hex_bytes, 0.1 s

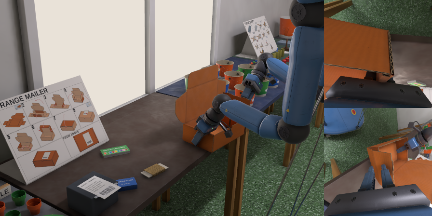R 373 630 1646, -48 74 -46, -50 -67 -55, 22. L 151 729 1452, -36 87 33, -68 -1 -74, 13. Base. Camera 1513, 0 37 93, 100 -1 0

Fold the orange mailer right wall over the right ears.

7FA86686B8BE8078036B7800800800800800800F54800800800
